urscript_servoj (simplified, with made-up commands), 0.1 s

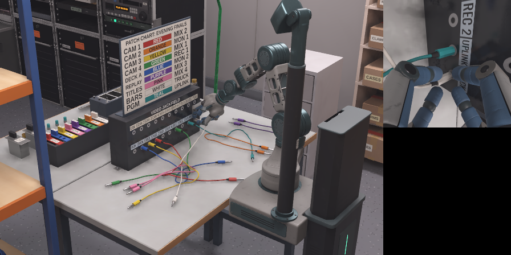R joints 69 -52 21 119 -13 -2 30, 627 -234 943, 69 2 -72, 53 -69 49, 27, tips 0 -23 158, 23 0 158, 0 23 158, -23 0 157. Torso joints 579. Base. Camera -863 1605 2016, 58 -69 -43, -77 -64 0
servoj([1.2047, -0.8997, 0.3580, 2.0769, -0.2319, -0.0301, 0.5281])
rq_move(212)
set_thumb([0.000, -0.023, 0.158])
set_index([0.023, 0.000, 0.158])
set_middle([0.000, 0.023, 0.158])
set_ring([-0.023, 0.000, 0.157])
set_torso([0.579])
set_base([0.000, 0.000, 0.0000])

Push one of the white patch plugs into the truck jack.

rq_move(218)
set_thumb([0.000, -0.022, 0.157])
set_index([0.017, 0.000, 0.157])
set_middle([0.000, 0.017, 0.157])
set_ring([-0.018, 0.000, 0.157])
set_base([0.000, 0.000, 0.0006])
